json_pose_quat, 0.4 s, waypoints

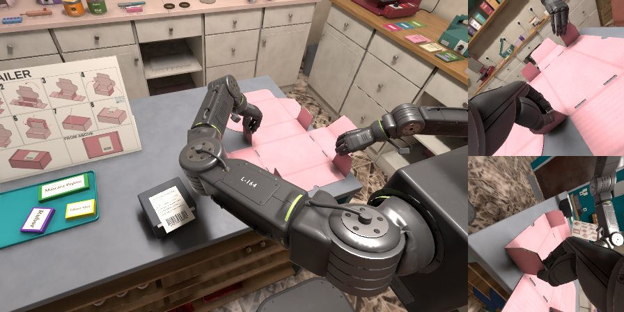R 402 -130 65, 43 0 -90, -1 100 0, 0, tips 13 32 104, 17 43 106, 4 43 105, -10 40 103, -24 42 92. L 589 110 67, 0 0 -100, -1 100 0, 0, tips 13 -33 104, 18 -43 104, 3 -43 105, -11 -43 103, -24 -42 92. Base. Camera 3 441 685, 60 -28 -75, -37 -93 5
{"right": {"position": [0.402, -0.130, 0.065], "rotation": [0.221, -0.004, 0.975, 0.001], "gripper": 0.000, "thumb": [0.013, 0.032, 0.104], "index": [0.017, 0.043, 0.106], "middle": [0.004, 0.043, 0.105], "ring": [-0.010, 0.040, 0.103], "little": [-0.024, 0.042, 0.092]}, "left": {"position": [0.589, 0.110, 0.067], "rotation": [0.002, 0.007, -1.000, 0.001], "gripper": 0.000, "thumb": [0.013, -0.033, 0.104], "index": [0.018, -0.043, 0.104], "middle": [0.003, -0.043, 0.105], "ring": [-0.011, -0.043, 0.103], "little": [-0.024, -0.042, 0.092]}, "base": [0.000, 0.000, 0.000]}

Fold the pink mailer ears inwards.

{"right": {"position": [0.410, -0.131, 0.055], "rotation": [0.183, -0.004, 0.983, 0.000], "thumb": [0.020, 0.071, 0.076], "index": [0.016, 0.020, 0.091], "middle": [0.004, 0.031, 0.098], "ring": [-0.010, 0.038, 0.102], "little": [-0.023, 0.040, 0.092]}, "left": {"position": [0.580, 0.109, 0.057], "rotation": [-0.044, 0.006, -0.999, 0.000], "thumb": [0.019, -0.072, 0.076], "index": [0.016, -0.023, 0.093], "middle": [0.004, -0.032, 0.098], "ring": [-0.009, -0.035, 0.100], "little": [-0.022, -0.039, 0.091]}}
